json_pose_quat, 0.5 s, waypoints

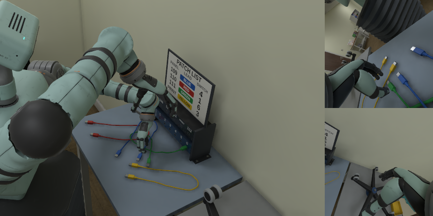R 405 0 1309, 0 0 -100, 100 0 0, 81, tips 13 -10 103, 18 89 104, 3 90 105. L 375 322 856, 21 -6 -98, 25 97 0, 31, tips 12 -18 105, 20 -61 106, 5 -61 106. Base. Camera 420 -664 1824, 1 80 -61, 100 4 8
{"right": {"position": [0.405, 0.000, 1.309], "rotation": [0.001, -0.707, -0.707, 0.001], "gripper": 0.081, "thumb": [0.013, -0.010, 0.103], "index": [0.018, 0.089, 0.104], "middle": [0.003, 0.090, 0.105]}, "left": {"position": [0.375, 0.322, 0.856], "rotation": [0.111, 0.125, 0.986, -0.015], "gripper": 0.031, "thumb": [0.012, -0.018, 0.105], "index": [0.020, -0.061, 0.106], "middle": [0.005, -0.061, 0.106]}, "base": [0.000, 0.000, 0.000]}

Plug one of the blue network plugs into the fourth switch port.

{"left": {"position": [0.365, 0.328, 0.858], "rotation": [0.107, 0.521, 0.845, -0.066]}}
